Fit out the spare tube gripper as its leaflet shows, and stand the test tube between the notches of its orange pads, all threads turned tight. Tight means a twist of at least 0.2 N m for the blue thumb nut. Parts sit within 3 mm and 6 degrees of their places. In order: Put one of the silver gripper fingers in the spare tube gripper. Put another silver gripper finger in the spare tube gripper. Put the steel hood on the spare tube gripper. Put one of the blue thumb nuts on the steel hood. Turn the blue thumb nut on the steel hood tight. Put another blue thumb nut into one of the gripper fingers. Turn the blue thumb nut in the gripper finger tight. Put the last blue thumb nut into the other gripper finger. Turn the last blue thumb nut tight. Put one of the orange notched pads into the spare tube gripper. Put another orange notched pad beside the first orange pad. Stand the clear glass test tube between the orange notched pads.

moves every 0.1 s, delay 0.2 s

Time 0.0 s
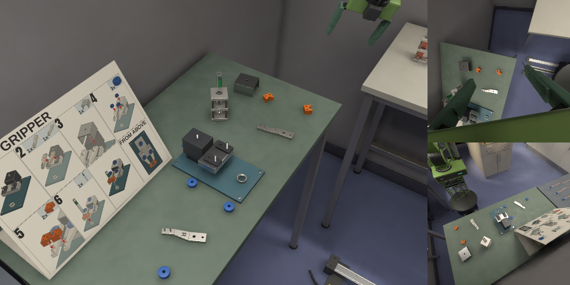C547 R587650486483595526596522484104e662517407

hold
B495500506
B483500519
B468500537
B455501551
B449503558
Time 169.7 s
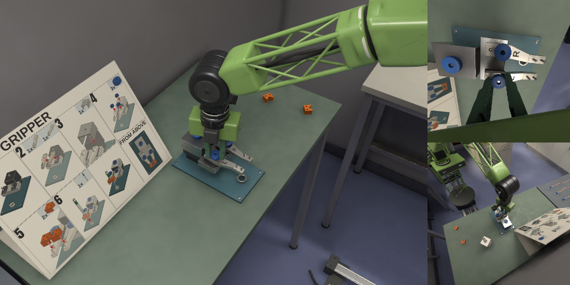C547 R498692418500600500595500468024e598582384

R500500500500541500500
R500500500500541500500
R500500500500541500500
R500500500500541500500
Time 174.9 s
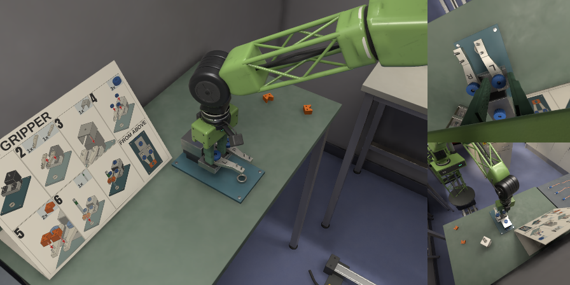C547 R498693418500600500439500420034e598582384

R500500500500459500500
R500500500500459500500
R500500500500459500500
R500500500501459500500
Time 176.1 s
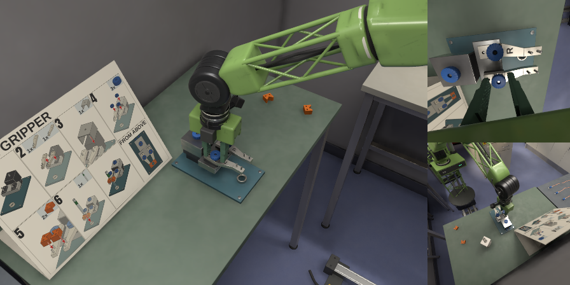C547 R498692418500600500592500461034e598582384

R500500500500459500500
R500500500500459500500
R500500500500459500500
R500500500500459500500
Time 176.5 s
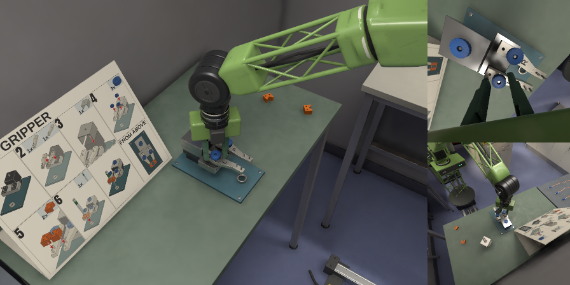C547 R497692418500600500599500513034e598582384

R500500500500459500500
R500500500500459500500
R500500500500467500500
R500500500500482500500
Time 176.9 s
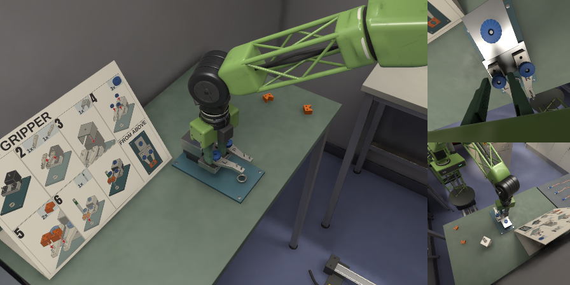C547 R497693418500600500568500573034e597582384

hold
hold
R500500500500501500466
hold
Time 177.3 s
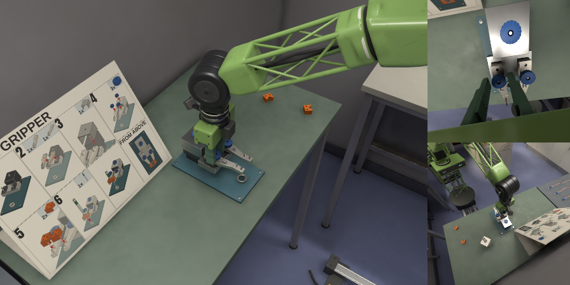C547 R497692418500600500549500587034e597582384

hold
hold
hold
hold
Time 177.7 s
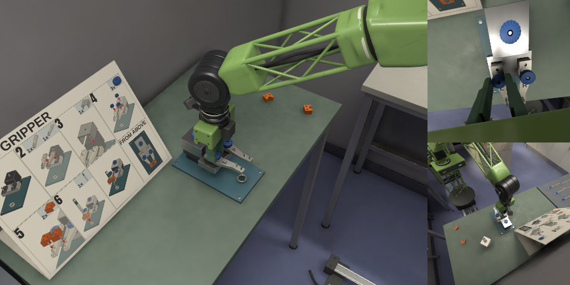C547 R497692418500600500550500587025e597582384

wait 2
R500500500500508500500
R500501500500517500500
R500501500500528500500
R500501500500537500500
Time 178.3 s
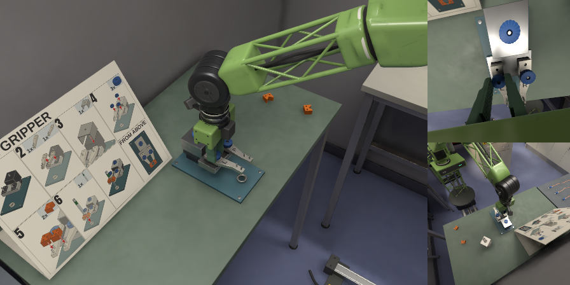C547 R497692418500600500553500585024e597582384

R500501500500541500500
R500501500500541500500
R500501500500541500500
R500501500500541500500
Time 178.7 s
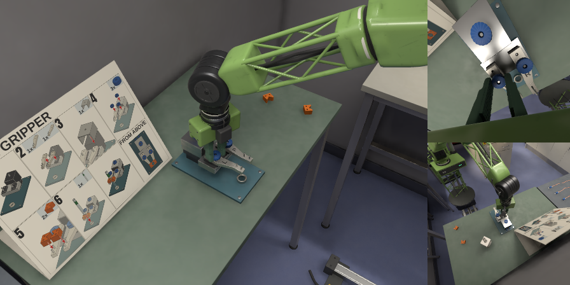C547 R497693418500600500587500549024e597583384

R500501500500541500500
R500501500500541500500
R500501500500541500500
R500500500500541500500
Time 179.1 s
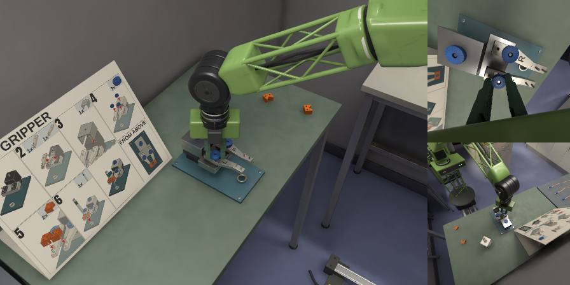C547 R498693418500600500600500490024e598582384

R500500500500541500500
R499500500500541500500
R499500500500541500500
R499500500500541500500
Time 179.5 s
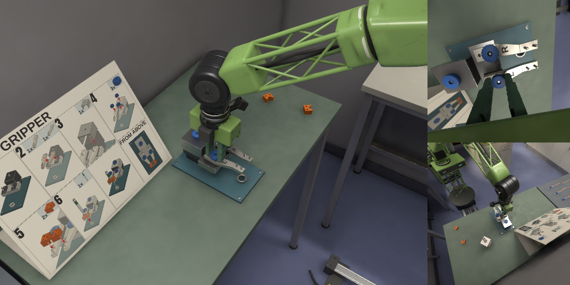C547 R498693418500600500576500435024e598582384

R499500500500541500500
R499500500500542500500
R499500500500542500500
R499500500500541500500
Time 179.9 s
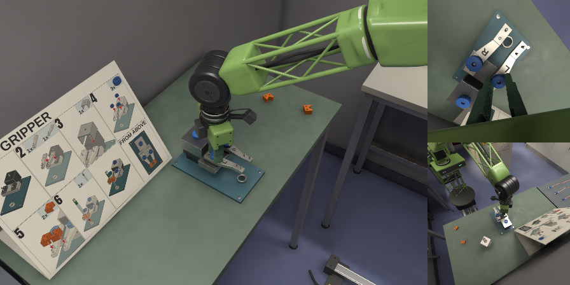C547 R498693418500600500526500403024e598582384

R499500500500541500500
R499500500500541500500
R499500500500541500500
R499500500500541500500
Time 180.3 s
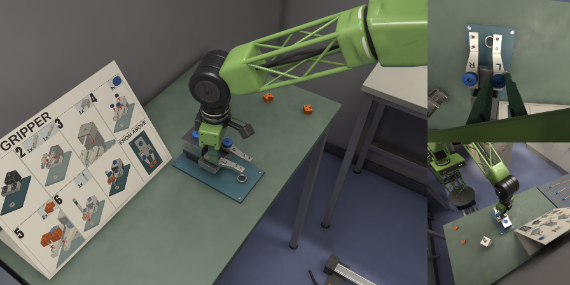C547 R498693418500600500465500406024e598582384

R499500500500541499500
R500500500500541499500
R500500500500541500500
R500500500501541500500
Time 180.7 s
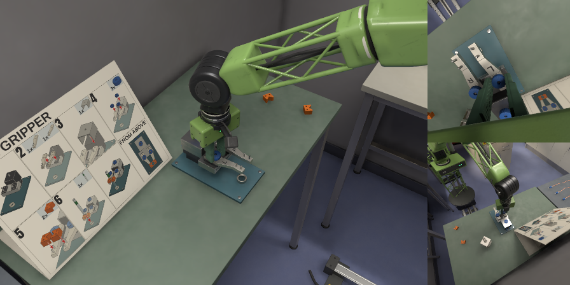C547 R498693418500600499418500443024e598582384

R499500500501541500500
R499500500500541500500
R500500500500541500500
R500500500500541500500
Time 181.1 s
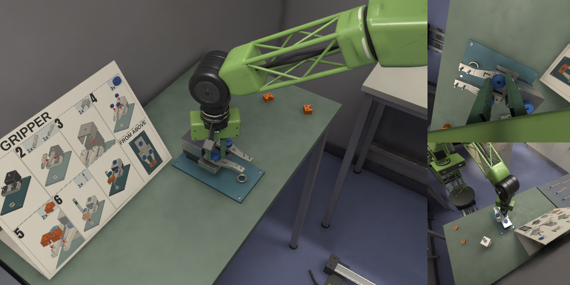C547 R498693418500600500400500500024e598582384

R500500500500541500500
R500500500500541500500
R500500500500542500500
R500500500500542500500
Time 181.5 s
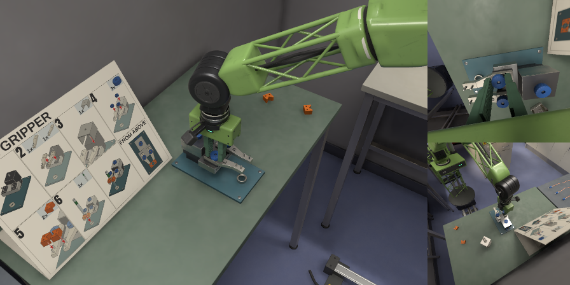C547 R497693418500600500418500557024e598582384

R500500500500541500500
R500500500500541500500
R500500500500541500500
R500500500500536500510
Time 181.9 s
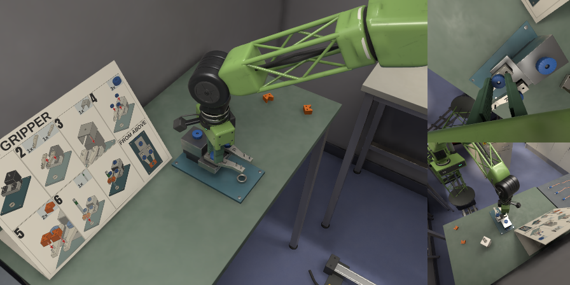C547 R497693418500600500465500594024e597582384

R500500500500521500500
hold
hold
R500500500500497500500
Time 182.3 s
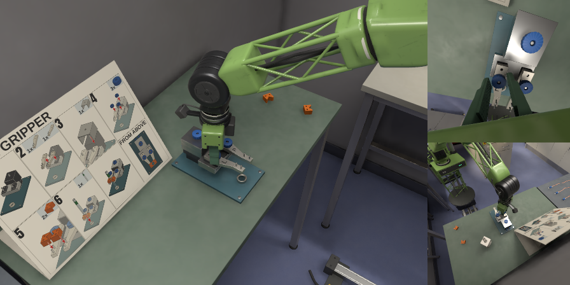C547 R497693418500600500513500599034e597582384

R500500500500490500500
R500500500500481500500
R500500500500470500500
R500500500500461500500
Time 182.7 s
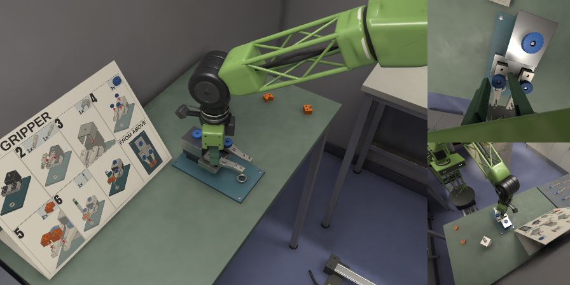C547 R497693418500600500508500600034e597582384

R500500500500458500500
R500500500500458500500
R500500500500458500500
R500500500500458500500
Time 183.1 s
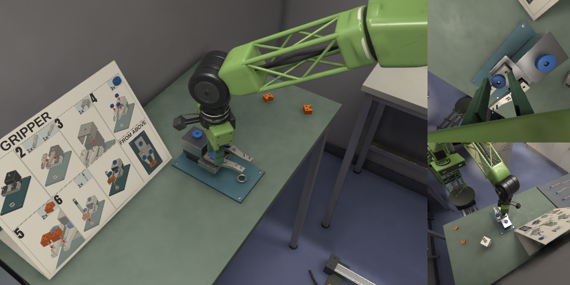C547 R497693418500600500457500590034e597582384

R500500500500458500500
R500500500500458500500
R500500500500458500500
R500500500500458500500
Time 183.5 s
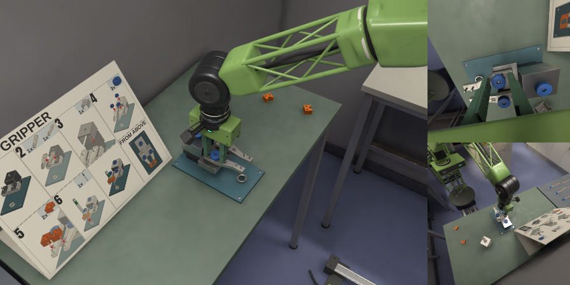C547 R497693418500600500412500548034e597582384

R500500500500458500500
R500500500500458500500
R500500500500458500500
R500500500500458500500
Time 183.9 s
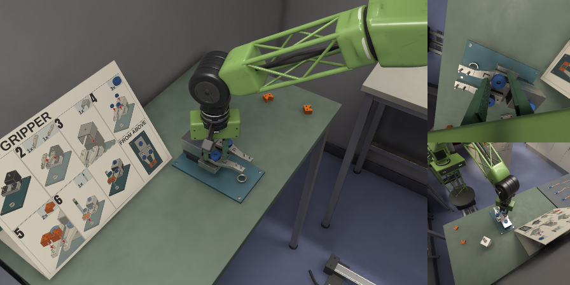C547 R497693418500600500401500488034e598582384

R500500500500457500500
R500500500500457500500
R500500500500458500500
R500500500500458500500
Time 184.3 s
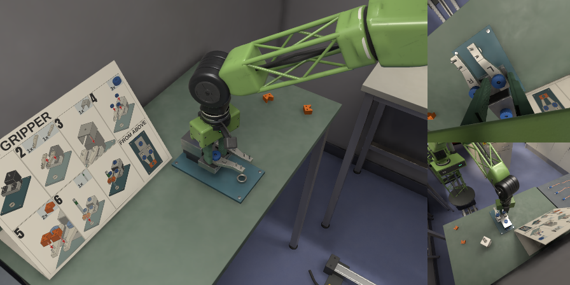C547 R497693418500600500427500432034e598582384

R500500500500458500500
R500500500500458500500
R500500500500458500500
R500500500500458500500
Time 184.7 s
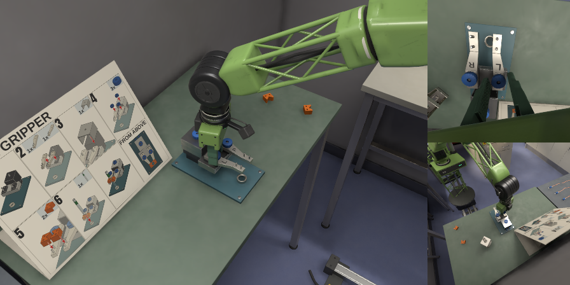C547 R497693418500600500480500402034e598582384

R500500500500458500500
R500500500501458500500
R500500500501458500500
R500500500500458500500
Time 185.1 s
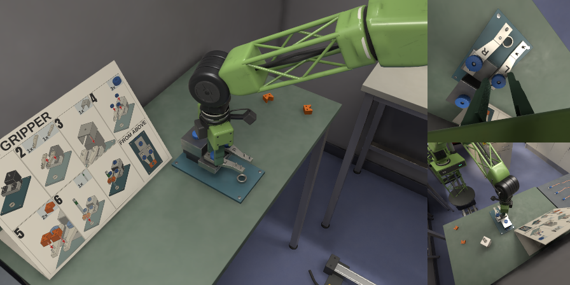C547 R497693418500600500541500409034e598582384

R500500500500458500500
R500500500500463500500
R500499500500478500500
R500500500
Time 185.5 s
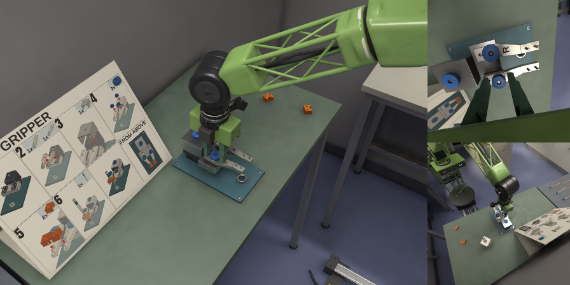C547 R498693418500600500583500443034e598582384

hold
R500500500500500500466
hold
hold
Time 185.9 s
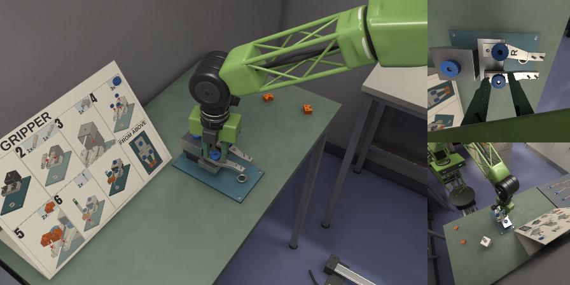C547 R498693418500600500595500468034e598582384

hold
hold
hold
hold
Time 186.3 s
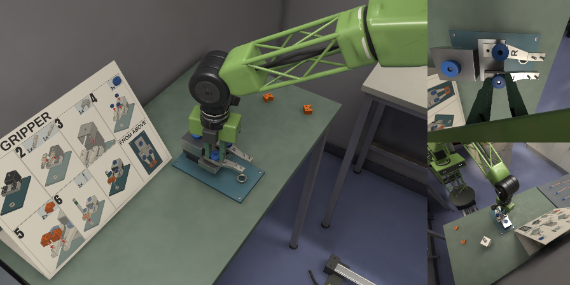C547 R498693418500600500595500468025e598582384

hold
R500500500500509500500
R500500500500518500500
R500500500500529500500
R500500500500537500500
R500500500500541500500
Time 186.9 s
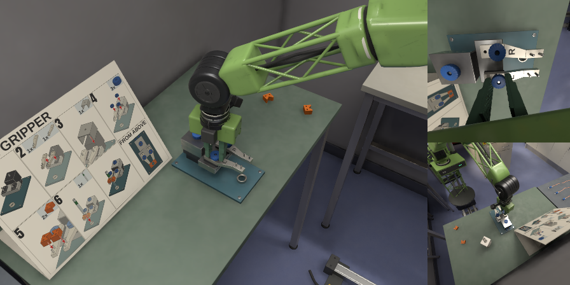C547 R498693418500600500592500460025e598582384

R500500500500542500500
R499500500500542500500
R499500500500542500500
R499500500500542500500
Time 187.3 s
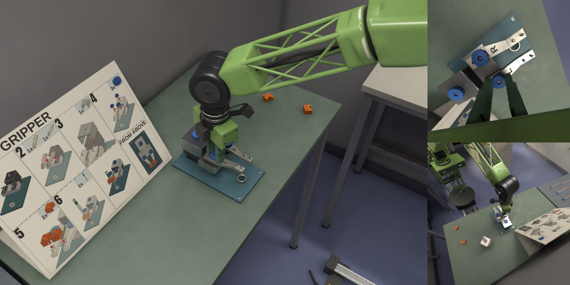C547 R498693418500600500551500414025e598582384

R499500500500543500500
R499500500500542500500
R499500500500542500500
R499500500500542500500
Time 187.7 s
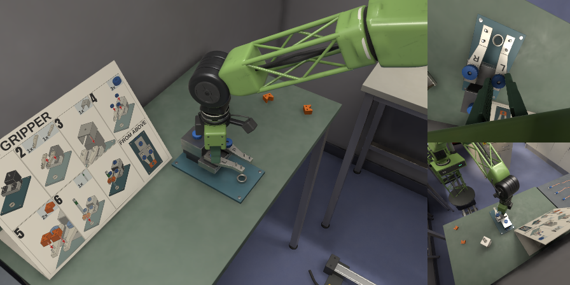C547 R498693418500600500499500400025e597582384

R499500500500542500500
R499500500500542500500
R499500500500542500500
R499500500500542500500
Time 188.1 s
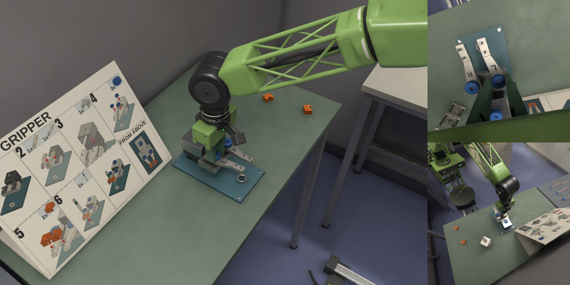C547 R498693418500600500435500424025e597583384

R499500500500543500500
R500500500500543500500
R500500500500543500500
R500500500500542500500
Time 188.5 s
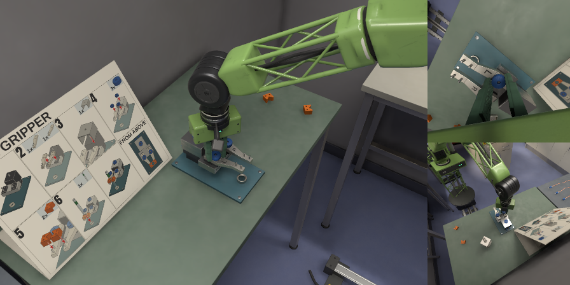C547 R498693418500600500403500476025e597583384

R499500500500542500500
R500500500500543500500
R500500500500544500500
R500500500500544500500
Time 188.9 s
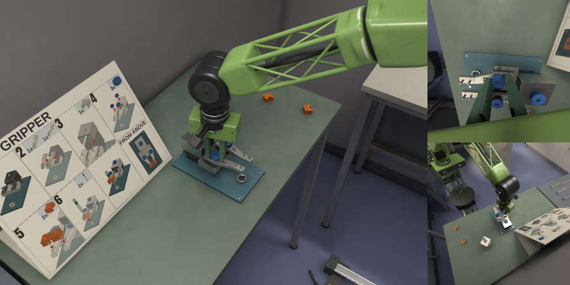C547 R498693418500600500407500536025e597583384

R500500500501540500500
R500500500501525500500
R500500500500511500500
R500500500
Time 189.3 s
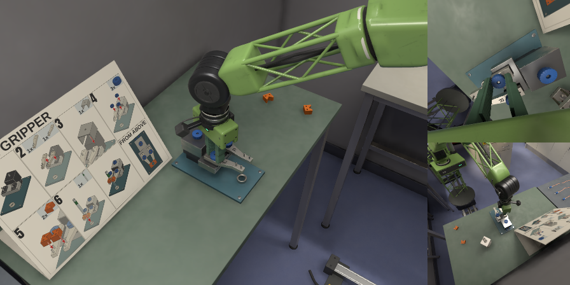C547 R498693418500600500440500580025e597582384

hold
R500500500500501500512
hold
hold
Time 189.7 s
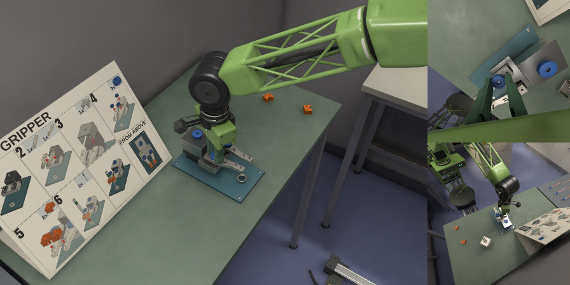C547 R498693418500600500452500588025e597582384

R500500500500500500500
hold
hold
R501489501500497500500
R503479506500494500500
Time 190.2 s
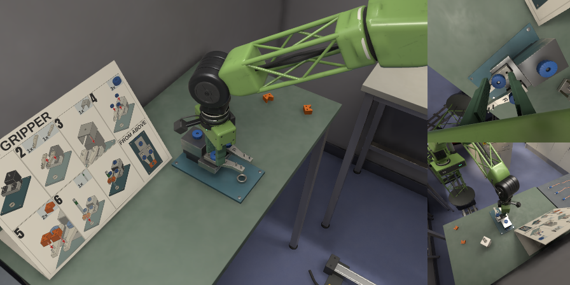C547 R498693418500600500453500588037e597582384

R511477520500487500500
R518486535500480500500
R523495544500477500500
R524499545500476500500
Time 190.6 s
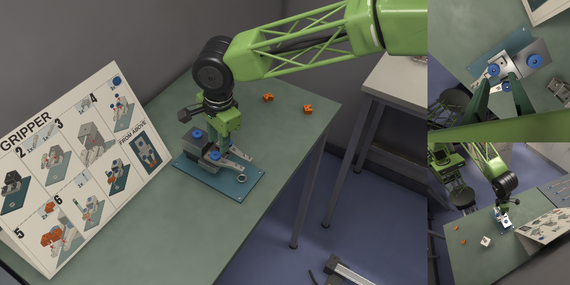C547 R499686422500600500444500583037e600579386

R525504546500476500500
R525507547500476500500
R525507547500476500500
R524507547500475500500
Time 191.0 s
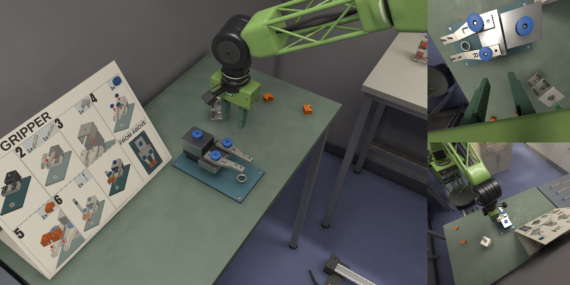C547 R511686443500600500416500555037e607576396

R525506547500475500500
R525506546500476499500
R525506546501476499500
R524507546501476500500
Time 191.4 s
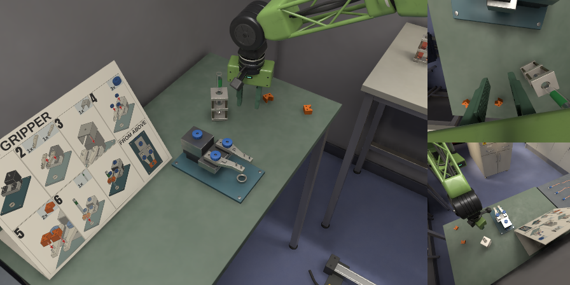C547 R522689463500600499402500521037e612577408

R524509546500476500500
R524513545500476500500
R521521540500476500500
R518526534500478500500
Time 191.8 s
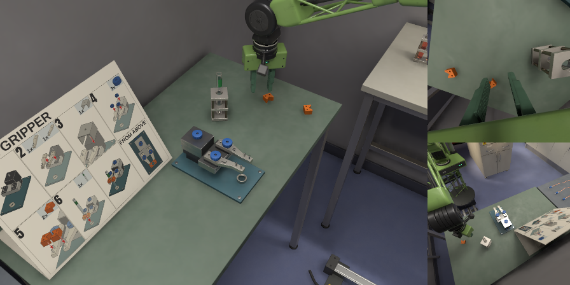C547 R531691480500600500400500490037e617580420

R511527521500483500500
R506523510500489500500
R501513502501495500500
hold
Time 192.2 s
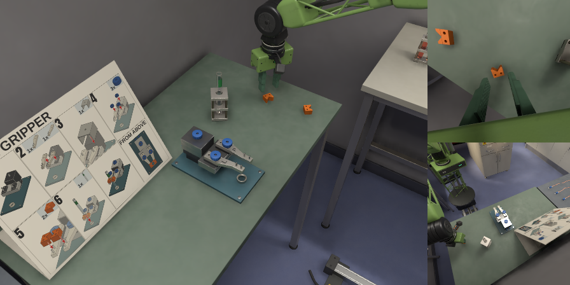C547 R539703495500600499409500458037e620587430

hold
R500499500500500500500
R500501500
R500507500
R500514500
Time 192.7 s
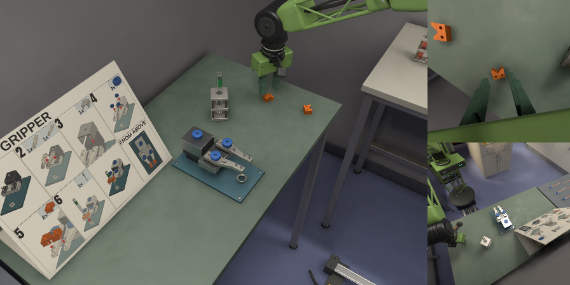C547 R539705495500600500410500456037e619588431

R500517500
R500516500
R500512500
R500507500
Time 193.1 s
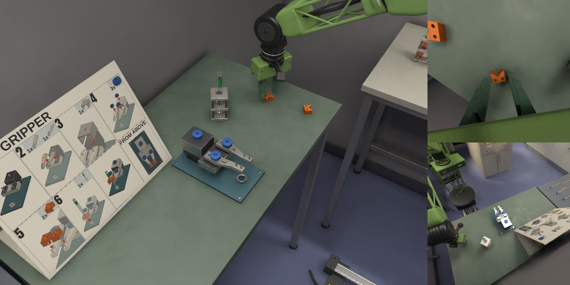C547 R539709495500600500410500456037e618590431

hold
hold
R500500500500500500463
hold
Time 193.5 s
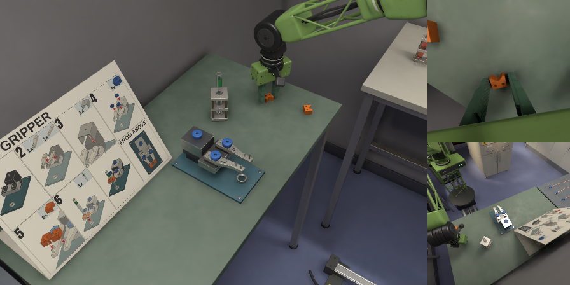C547 R539713495500600500410500456037e617592432

hold
hold
hold
hold
